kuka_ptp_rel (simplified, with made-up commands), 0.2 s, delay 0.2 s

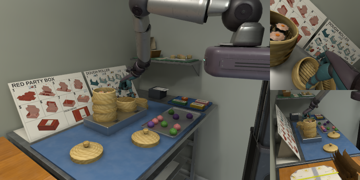R joints 0 82 -43 85 -51 -39 77, 589 -257 153, 0 0 -100, 97 -26 0, 59, tips 15 -4 124, 15 96 126, 7 43 75, -10 40 67, -21 39 61. Torso joints 920. Base. Camera 145 738 471, 35 -90 -26, -93 -36 1

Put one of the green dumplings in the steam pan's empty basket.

PTP_REL {A1 -0.91, A2 1.88, A3 -1.29, A4 6.37, A5 4.62, A6 -9.14, A7 -9.93}
GRIP(41.0)
SET_thumb({thumb_x 0.3, thumb_y 3.8, thumb_z -0.4})
SET_index({index_x 0.0, index_y -6.1, index_z -0.9})
